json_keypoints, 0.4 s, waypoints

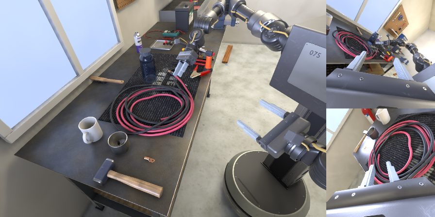R 467 -433 163, 75 36 -55, 15 -91 -39, 33. L 448 8 259, 7 -100 -5, -90 -8 43, 78. Camera 802 238 646, -24 -68 -69, -91 41 -9
{"right": {"points": [376.2, -475.9, 228.9, 462.7, -408.8, 173.1, 470.4, -456.9, 152.3]}, "left": {"points": [439.8, 127.9, 264.4, 404.0, 4.3, 280.1, 492.0, 12.3, 237.5]}}

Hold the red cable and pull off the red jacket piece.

{"right": {"points": [460.2, -454.3, 181.8, 538.1, -390.0, 111.9, 539.3, -437.9, 89.2]}, "left": {"points": [404.4, 68.3, 227.2, 398.1, -57.4, 244.7, 462.0, -40.0, 194.5]}}
